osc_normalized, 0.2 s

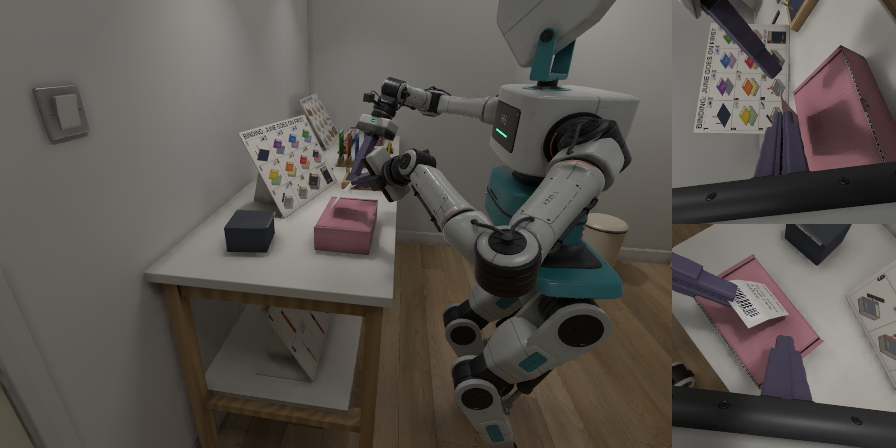R 513 -94 971, 37 34 -87, 69 -73 0, 0. L 499 10 969, 56 -72 -41, -58 1 -81, 0. Base. Camera 407 957 1289, 14 -89 -42, -99 -16 1

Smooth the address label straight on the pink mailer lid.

[0.000, 0.000, 0.000, 0.000, 0.000, 0.000, 1.00, -0.002, 0.000, 0.001, 0.000, 0.000, 0.000, 1.00, 0.000, 0.000, 0.000]
